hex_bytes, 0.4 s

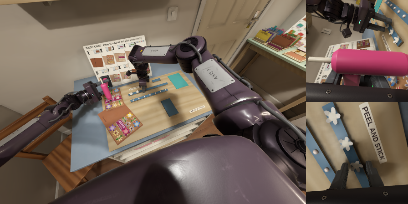R -67 569 514, 0 100 0, -8 0 100, 35. L -274 457 446, 69 11 71, 5 98 -20, 48. Base. Head -23 55. Camera 600, 0 82 57, 100 0 0

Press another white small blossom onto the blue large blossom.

8058077FF800800800CCC800800800800800800928800800800800800
